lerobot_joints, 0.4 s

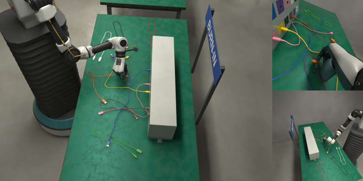R joints 3 21 82 -14 -107 146, 302 -496 38, 15 -24 -96, -83 -55 1, 1, tips 18 34 107, 19 54 109, 7 46 62, -10 44 55, -22 42 50. Torso joints 439. Base. Camera -283 -1333 1344, 36 45 -82, 80 -60 3
{"j1.pos": 2.5, "j2.pos": 20.8, "j3.pos": 81.8, "j4.pos": -13.6, "j5.pos": -106.5, "j6.pos": 145.5, "grip.pos": 1, "thumb_x.pos": 17.8, "thumb_y.pos": 34.0, "thumb_z.pos": 106.7, "index_x.pos": 19.2, "index_y.pos": 54.2, "index_z.pos": 108.9, "middle_x.pos": 6.7, "middle_y.pos": 45.8, "middle_z.pos": 61.7, "ring_x.pos": -10.2, "ring_y.pos": 43.9, "ring_z.pos": 55.2, "little_x.pos": -21.9, "little_y.pos": 41.9, "little_z.pos": 50.2, "t1.pos": 438.9, "forward.pos": 0.0, "left.pos": 0.0, "turn_left.pos": 0.0}

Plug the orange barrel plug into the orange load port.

{"j1.pos": 2.4, "j2.pos": 20.8, "j3.pos": 82.0, "j4.pos": -13.6, "j5.pos": -106.6, "j6.pos": 145.6, "grip.pos": 0, "thumb_x.pos": 17.8, "thumb_y.pos": 44.3, "thumb_z.pos": 99.2, "index_x.pos": 21.8, "index_y.pos": 39.2, "index_z.pos": 98.0, "middle_x.pos": 6.7, "middle_y.pos": 45.8, "middle_z.pos": 61.7, "ring_x.pos": -10.4, "ring_y.pos": 44.1, "ring_z.pos": 55.1, "little_x.pos": -21.4, "little_y.pos": 41.8, "little_z.pos": 50.3, "t1.pos": 438.9, "forward.pos": -0.3, "left.pos": -8.3, "turn_left.pos": 2.8}
